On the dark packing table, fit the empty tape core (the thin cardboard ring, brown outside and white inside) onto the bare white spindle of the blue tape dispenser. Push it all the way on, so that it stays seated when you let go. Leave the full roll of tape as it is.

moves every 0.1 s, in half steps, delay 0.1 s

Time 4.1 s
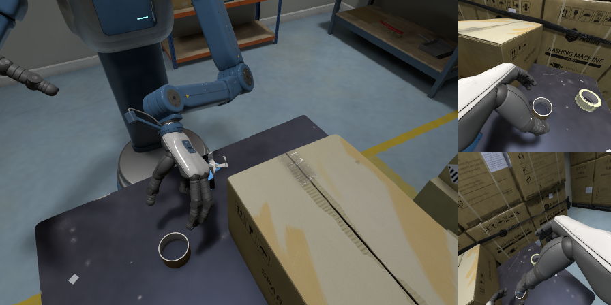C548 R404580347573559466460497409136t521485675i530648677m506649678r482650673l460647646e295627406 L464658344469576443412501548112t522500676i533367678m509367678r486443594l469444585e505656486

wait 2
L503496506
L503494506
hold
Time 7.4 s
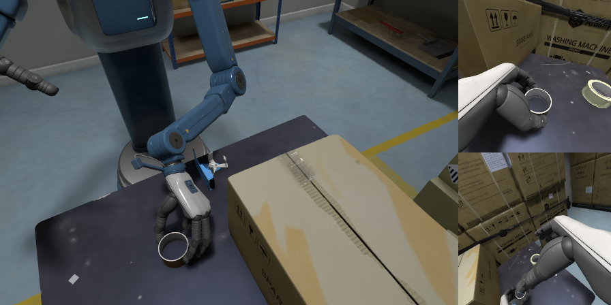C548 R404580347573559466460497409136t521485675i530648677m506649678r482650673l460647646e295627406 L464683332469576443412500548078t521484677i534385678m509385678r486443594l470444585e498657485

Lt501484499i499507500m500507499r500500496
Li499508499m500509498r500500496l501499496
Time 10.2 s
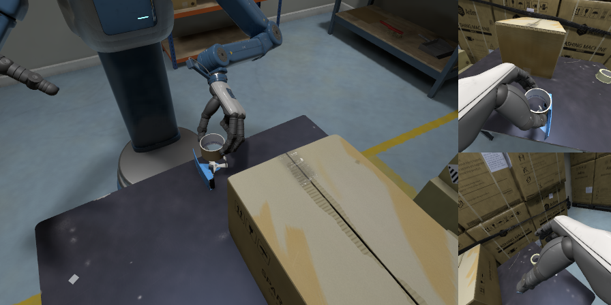C548 R404580347574559466460497408136t521485675i530648677m506649678r482650673l460647646e295628406 L487664410463577447419502559074t521481677i533386678m509386678r486439579l469440572e539646554

hold
Lt502485499
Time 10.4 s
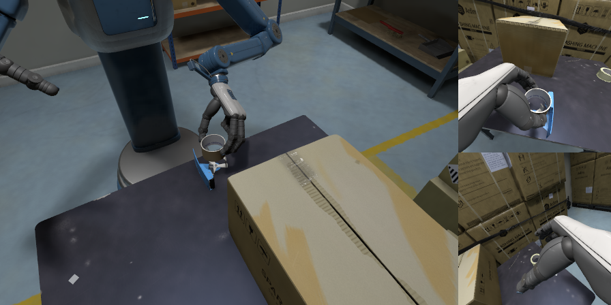C548 R404580347573559466460497409136t521485675i530648677m506649678r482650673l460647646e295628406 L488666411463577447419501559074t521481677i533386678m509386678r486439579l469440572e540646557

hold
hold
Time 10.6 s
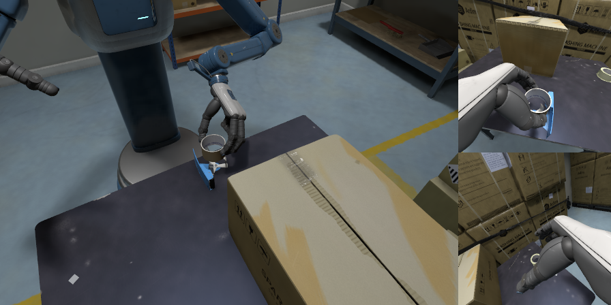C548 R404580347573559466460497409136t521485675i530648677m506649678r482650673l460647646e295628406 L488666411463577448419501559074t522481677i533386678m509386678r486439579l469440572e540646557

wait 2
L499500501
hold
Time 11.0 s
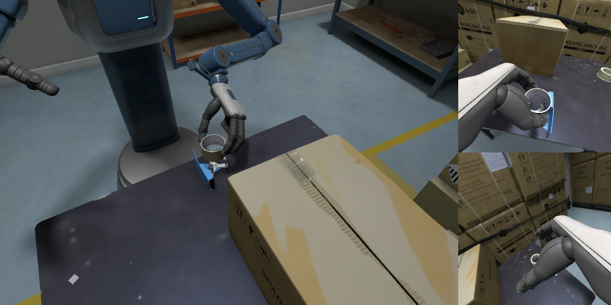C548 R404580347573559466460497409136t521485675i530648677m506649678r482650673l460647646e295628406 L488666411463577448419501559074t522481677i533386678m509386678r486439579l469440572e540646557

hold
hold
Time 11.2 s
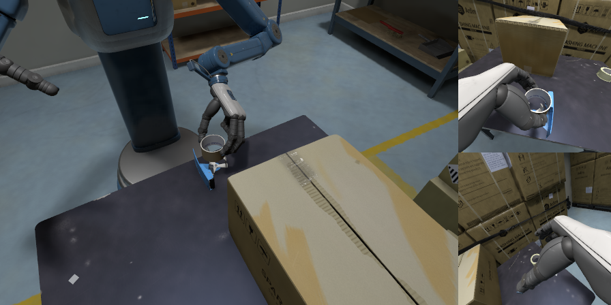C548 R404580347573559466460497409136t521485675i530648677m506649678r482650673l460647646e295628406 L487666411463577448419501559074t522481677i533386678m509386678r486439579l469440572e539646557

L503504500499502499500t501476497i499511499m500511498r500500501l501500501
L507512496t501469495i499515498m500514497
L506518497m500515497
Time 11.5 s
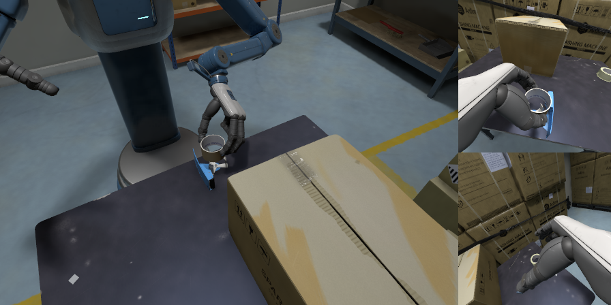C548 R404580347573559466460497409136t521485675i530648677m506649678r482650673l460647646e295628406 L488666411463577448419502559073t522481677i533386678m509386678r486439579l469440572e540646557

L503522500500500497500t502468494i499516498m500516497r499500499
L499522501
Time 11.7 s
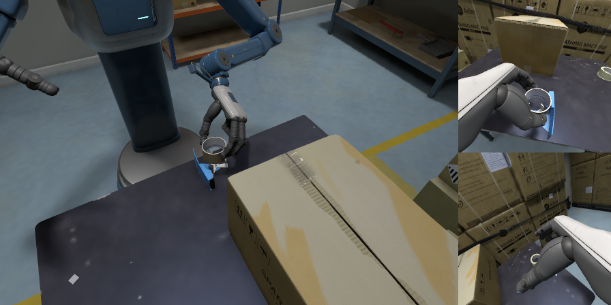C548 R404580347573559466460497409136t521485675i530648677m506649678r482650673l460647646e295628406 L488669410463577448420502560072t522480677i534387678m509386678r486439580l469440573e539646558

L499524501
L500528503e496502504
